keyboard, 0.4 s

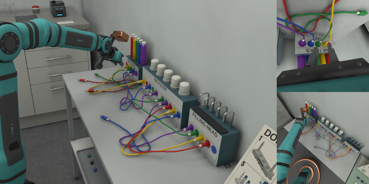R -95 594 1461, 34 70 63, -88 0 47, 29. Camera 710, 1 46 89, 100 -2 0

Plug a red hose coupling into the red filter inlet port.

> a13 r1 s18 q16
